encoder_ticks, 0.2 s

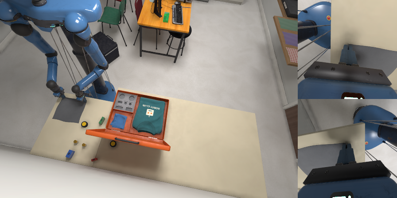R joints -22 -21 109 -1 -86 -68, 294 -132 21, 4 0 -100, -100 0 -4, 3. L joints -31 -18 107 -1 -88 -60, 293 93 22, 3 0 -100, 100 -1 3, 2. Torso joints 779. Base. Camera 793 766 1377, -43 -3 -90, -18 98 5
1796,1811,3290,2040,1066,1279,3,1700,1843,3270,2042,1048,1369,2,779,0,0,2048

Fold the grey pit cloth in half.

1796,1811,3298,2040,1057,1278,6,1700,1843,3278,2042,1039,1368,0,779,0,0,2048
